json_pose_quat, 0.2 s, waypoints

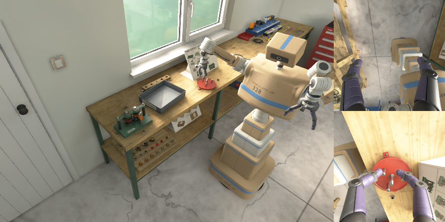R 64 -585 130, 0 0 -100, -26 -96 0, 31, tips 0 -24 146, 0 24 147. L 327 280 367, 0 0 -100, 0 -100 0, 126, tips 0 75 146, 0 -74 147. Base. Camera 1405 390 1151, -51 -55 -66, -73 68 0
{"right": {"position": [0.064, -0.585, 0.130], "rotation": [0.000, -0.991, 0.133, 0.000], "gripper": 0.031, "thumb": [0.000, -0.024, 0.146], "index": [0.000, 0.024, 0.147]}, "left": {"position": [0.327, 0.280, 0.367], "rotation": [0.000, -1.000, 0.000, 0.001], "gripper": 0.126, "thumb": [0.000, 0.075, 0.146], "index": [0.000, -0.074, 0.147]}, "base": [0.000, 0.000, 0.000]}

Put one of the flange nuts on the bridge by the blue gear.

{"right": {"position": [0.064, -0.584, 0.131], "thumb": [0.000, -0.024, 0.147]}, "left": {"position": [0.328, 0.281, 0.366], "rotation": [0.000, -1.000, 0.000, 0.000]}, "base": [-0.060, 0.009, -0.002]}
